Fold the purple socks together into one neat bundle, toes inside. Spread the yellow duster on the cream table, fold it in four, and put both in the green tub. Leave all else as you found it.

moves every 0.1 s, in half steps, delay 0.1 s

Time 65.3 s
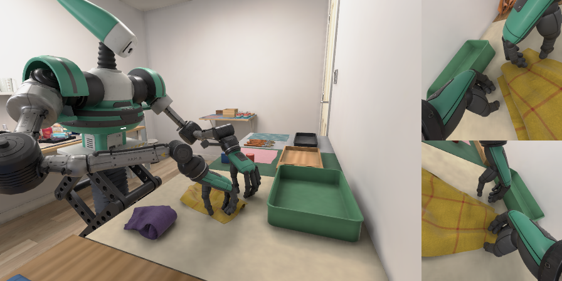C512 R502584394500600500593500536028t515525625i521567625m504568625r487567622l472570609e401530352 L525585423500600499435501576026t515474624i521433626m504433626r488432621l473430609e472549516

R529504512500496500500t501503499 L530504546502482500500
R529504512500496498500 L532504546502484500500
R529502512500496498500 L530504546500484500500
R529502512500496500500 L530506546500482500500
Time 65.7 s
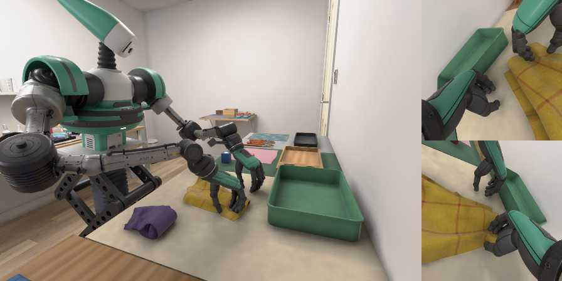C512 R508584396500600500592500539026t516527624i521567625m504568625r487567622l472570609e407531355 L531585432501600499427501568025t516473624i521433626m504433626r488432621l472430609e472549521

R529502512500496500500t500501500 L530506546502482500500
R529502512500496498500 L532504548502484500500t497502501
R529502512500496498500 L530504546500484500500
R529504512500496500500t499500500 L530506546500484500500
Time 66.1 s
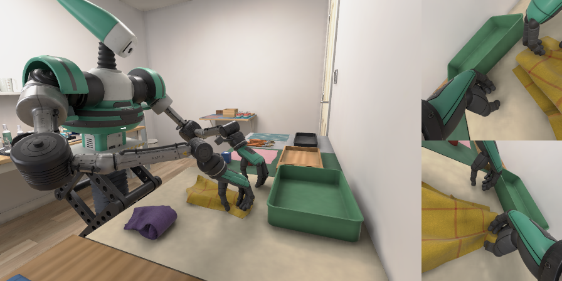C512 R513584398501600500591500542025t516527624i521567625m504568625r487567622l472570609e412531359 L537584441501600499419501558025t516473624i521433626m504433626r488432621l472430609e471549525

R529504512500496500500 L530506546502482500500
R527504512 L530506546502484500500t497501500
R525504510500496500500 L527506542500486500500t496501500
R519504507 L520506530500488500500
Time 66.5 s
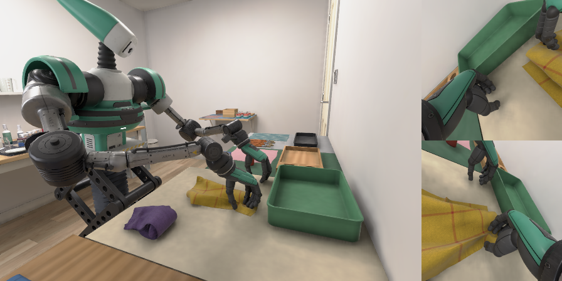C512 R519584400500600500590500544026t515526624i521567625m504568625r487567622l472570609e418531362 L543584450501600499412501548026t516474625i521433626m504433626r488432621l472430609e471548529

R512504505 L514506521502492500500
Lt497502500
hold
hold
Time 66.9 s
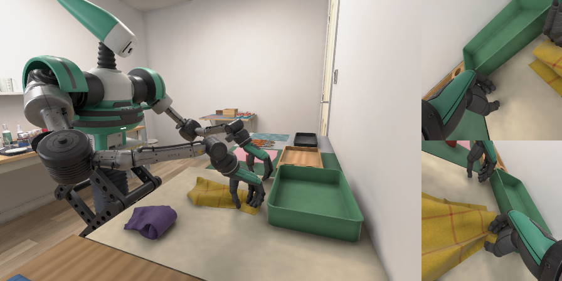C512 R521584401500600499589500545026t515526624i521567625m504568625r487567622l472570609e421531364 L545584454501600500410501544026t515474625i521433626m504433626r488432621l472430609e471548531

R500504496 L498498498
R497504490t501500500 L495488492t498503500i500498500m500498500r500498500l500498500
R490504479 L488476479t500503500m500497500r500497500l500497500
R484504469 L481468465t502501500
R481504461 L472470450500502500500
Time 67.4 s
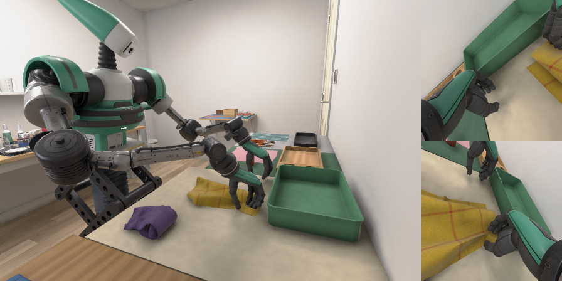C512 R520584399500600499589500545025t516528624i521567625m504568625r487567622l472570609e420531363 L544581452501600500410501544031t513477625i521431626m504431626r488430621l472428609e471548530

R479504460 L465478437500504500500
R479506460t499497501 L462488431500504500500
R479506462 L462496429500504500500
R483506467t498496501 L467504434
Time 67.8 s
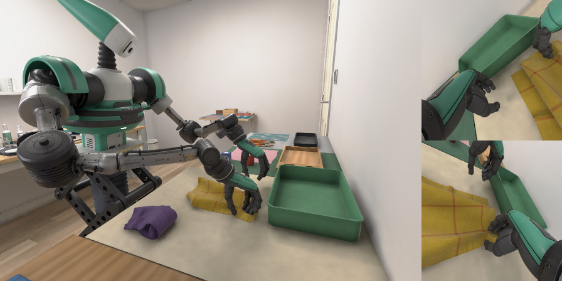C512 R516584391500600499589500545024t516529624i521567625m504568625r487567622l472570609e415530360 L537577438501600500411501546031t514477625i521431626m504430626r488429621l472427609e472549522

R486506475500500500500 L470512446500502500500
R491506485t498495501 L479520460
R495506490 L486524471
Rt498494501 L490522481
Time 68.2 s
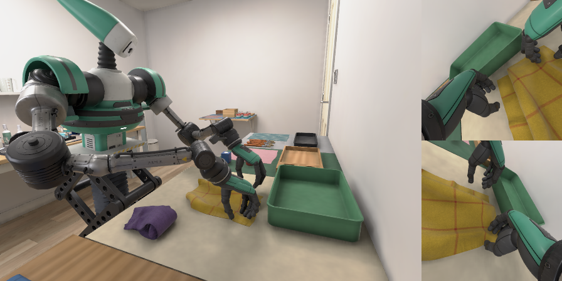C512 R514584387501600500589500545024t515528624i521567625m504568625r487567622l472570609e412530358 L531580428501600500412501547031t514477625i521431626m504430626r488429621l472427609e471550514

R498506496 L495514488
hold
Rt498494501 L500502498
hold
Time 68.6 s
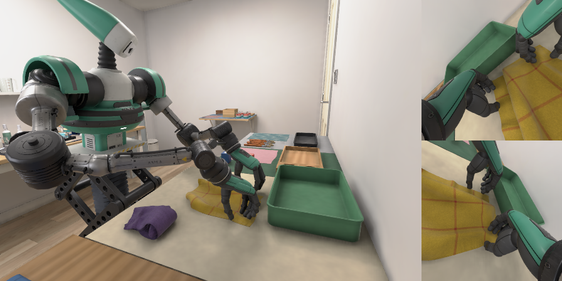C512 R514584387501600499589500545026t514526624i521567625m504568625r487567622l472570609e412530357 L530583426501600500412501547031t514477625i521431626m504430626r488429621l472427609e470551512

hold
Rt499495500 L502500496500504502500
Rt500495500 L503500490500508502500
L507500483500512500500
L506500479498514500500
Rt501502500i500499500m500499500r500496499l500495500 L507500481498512500500
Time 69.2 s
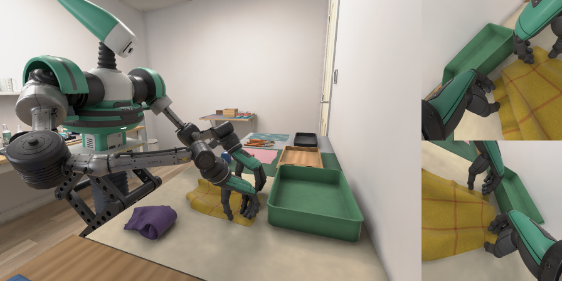C512 R514584387500600499589500545028t514525624i521567625m504568625r487567622l472570609e412530357 L531583424500600500414500552031t514477625i521431626m504430626r488429621l472427609e471550511

Rt501508499i500496499m500498499r500495499l500494500 L505500488500510500500
Rt502513497i500494498m500496498r500496500
Rt502512497i500494499m500497499r500498500 L502500498
Rt501505499i500498500r500498500l500499500
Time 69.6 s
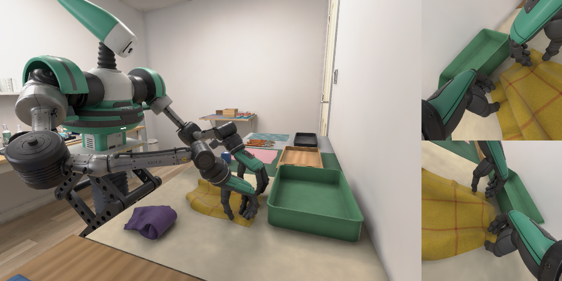C512 R514584387500600499589500545018t515531623i521564624m504565624r487563621l472565609e412530357 L532583421500600500418500558031t514477625i521431626m504430626r488429621l472427609e472549509

Rt500499501i500500501l500498500
Rt499496502i500502501m500500501r500498500
Rt499496502r500498500l501498500
Rm500499501r500498500l501498500
Rt500496501r500498500l500498500 L500500500
Ri500500501m500499500r500498500l500498500
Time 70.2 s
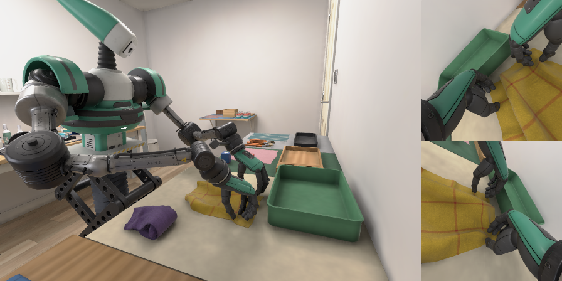C512 R514584387501600500589500545013t515535623i521562625m504563625r487559621l473561609e412530357 L532583421500600499418500558031t514477625i521431626m504430626r488429621l472427609e472549509

hold
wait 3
Rt500498501i500501500r500501500l500501500 L500502500
Rt500496501i500503500m500502500r500505500l500505500 L500504500
Rt500495501i500504500m500503500r500508500l500508500 L500508500
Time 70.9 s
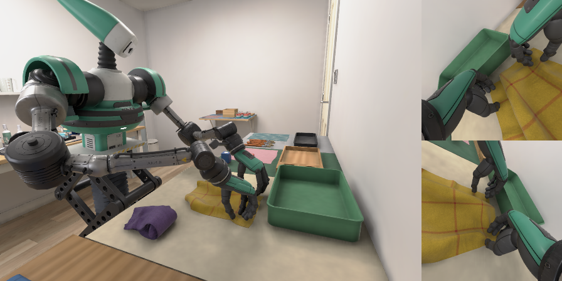C512 R514584387501600500589499545015t515532624i521562625m504563625r487558621l473560609e412530357 L532583421500600499418500558031t514477625i521431626m504430626r488429621l472427609e472549509

Ri500504500m500503500r500508500l500508500 L500508500
R498506498t500494501i500504500 L500508498
R498508498t499494501m500501500r500502500 L500506498t501500500
Rt499493501 L500508500
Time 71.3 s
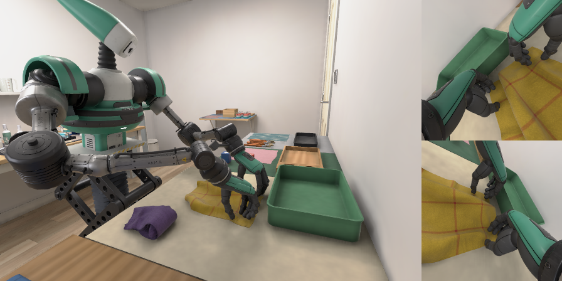C512 R514584387501600500589500545020t515531624i521566625m504566625r487567621l473569609e412530357 L532584421500600499418500558031t514477625i521431626m504430626r488429621l472427609e472549509

hold
Rt500493501
R500510498t500495501r500499500l500499500 Lt501498500i500502500m500502500r500501500l500501500
Rt500501501i500497500m500496500r500495500l500495500 Lt501494500i500506500m500506500r500505500l500505500
Rt500502501 Li500506500
